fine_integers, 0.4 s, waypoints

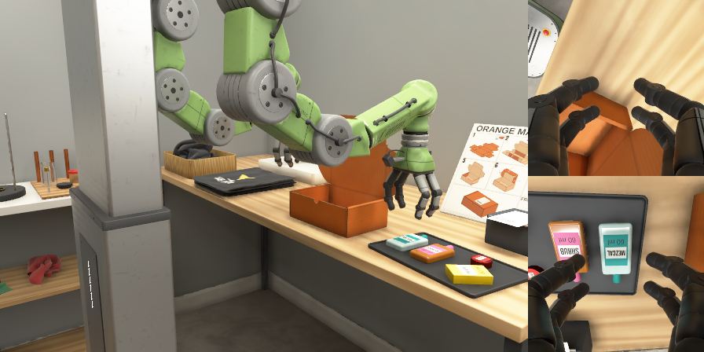R 520 -174 920, 0 1 -100, 7 100 1, 65, tips 18 -40 147, 18 40 146, -18 41 147, -18 -40 146. L 494 274 976, 7 4 -100, 85 52 8, 37, tips 18 26 146, 18 -26 147, -18 -26 146, -18 27 147. Base. Camera -321 -813 1211, 54 82 -21, 83 -55 -1
52034,-17383,92001,1104,31389,121,6482,1835,-4038,14650,1842,4043,14639,-1842,4060,14657,-1842,-4044,14633,49394,27443,97578,15195,26988,1069,3667,1833,2632,14621,1842,-2634,14653,-1842,-2632,14631,-1842,2672,14656,0,0,0

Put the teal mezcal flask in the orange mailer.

52043,-17235,84513,1106,31386,125,6520,1835,-4057,14651,1842,4080,14641,-1842,4097,14659,-1842,-4026,14628,49404,27417,97560,15154,27024,1071,3719,1833,2630,14625,1842,-2598,14663,-1842,-2635,14608,-1842,2683,14659,3,-11,-1
